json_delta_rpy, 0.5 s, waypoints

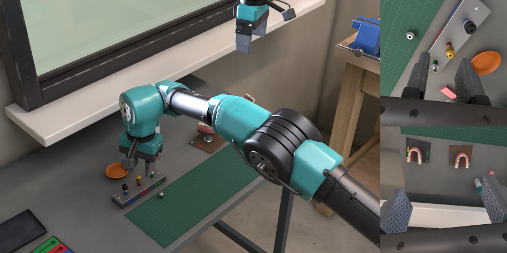R 678 -306 334, 0 0 -100, 0 100 0, 94. L 827 19 88, 5 2 -100, 99 9 5, 36. Camera 280 785 905, 38 -71 -60, -89 -46 -1

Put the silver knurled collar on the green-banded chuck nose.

{"right": {"position": {"x": -0.1, "y": 0.2, "z": 0.1}}, "left": {"position": {"x": -35.2, "y": -5.6, "z": -1.8}, "rotation": {"roll": -1.6, "pitch": 0.8, "yaw": 48.0}}}
